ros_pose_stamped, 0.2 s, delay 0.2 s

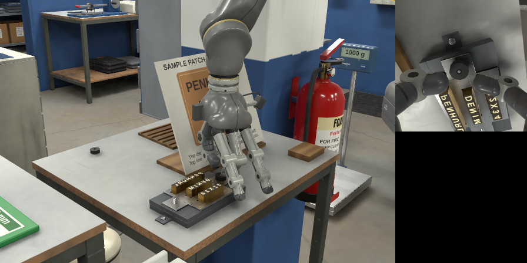R 467 -62 49, 0 0 -100, -55 83 0, 27, tips 0 -26 158, 30 124 157, 0 24 160, -30 124 157. Base. Camera 418 760 446, 11 -93 -35, -99 -12 1
pose: {position: {x: 0.4671, y: -0.0621, z: 0.0490}, orientation: {x: -0.289, y: 0.957, z: 0.000, w: 0.001}}
gripper: {position: 0.0268}
thumb: {thumb_x: 0.0000, thumb_y: -0.0262, thumb_z: 0.1580}
index: {index_x: 0.0303, index_y: 0.1244, index_z: 0.1571}
middle: {middle_x: 0.0000, middle_y: 0.0238, middle_z: 0.1603}
ring: {ring_x: -0.0303, ring_y: 0.1241, ring_z: 0.1570}
base: {forward: 0.0000, left: 0.0000, turn_left: 0.000}

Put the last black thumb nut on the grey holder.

pose: {position: {x: 0.5076, y: -0.0358, z: 0.0718}, orientation: {x: -0.165, y: 0.986, z: 0.005, w: 0.000}}
gripper: {position: 0.0272}
thumb: {thumb_x: 0.0000, thumb_y: -0.0265, thumb_z: 0.1582}
index: {index_x: 0.0303, index_y: 0.1240, index_z: 0.1575}
middle: {middle_x: 0.0000, middle_y: 0.0237, middle_z: 0.1602}
ring: {ring_x: -0.0303, ring_y: 0.1237, ring_z: 0.1574}
base: {forward: 0.0002, left: 0.0000, turn_left: 0.000}
